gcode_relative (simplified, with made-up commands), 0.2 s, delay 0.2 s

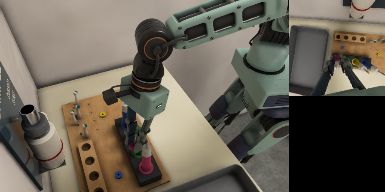R 546 324 207, 16 13 -98, 62 -78 0, 21. Base. Camera 557 667 721, -7 -70 -71, -99 10 0

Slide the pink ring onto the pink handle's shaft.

G91 G1 X-11.8 Y-4.0 Z3.0 A-0.3 B0.0 C2.9 S15.9
